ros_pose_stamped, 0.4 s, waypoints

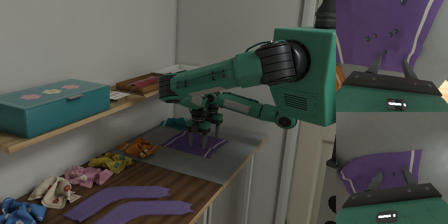R 639 -117 30, 0 -1 -100, -94 -34 1, 60. L 587 31 29, -2 0 -100, -94 -33 2, 60. Base. Camera -526 1200 689, 72 -63 -30, -65 -76 3
right_pose: {position: {x: 0.6395, y: -0.1168, z: 0.0303}, orientation: {x: 0.818, y: -0.576, z: 0.003, w: 0.005}}
right_gripper: {position: 0.0598}
left_pose: {position: {x: 0.5868, y: 0.0311, z: 0.0290}, orientation: {x: 0.817, y: -0.577, z: -0.007, w: 0.006}}
left_gripper: {position: 0.0603}
base: {forward: 0.0000, left: 0.0000, turn_left: 0.000}

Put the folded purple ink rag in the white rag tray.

right_pose: {position: {x: 0.6440, y: -0.1153, z: 0.0167}, orientation: {x: 0.818, y: -0.576, z: 0.003, w: 0.005}}
left_pose: {position: {x: 0.5928, y: 0.0333, z: 0.0145}, orientation: {x: 0.817, y: -0.577, z: -0.005, w: 0.005}}
base: {forward: 0.0000, left: -0.0001, turn_left: 0.000}
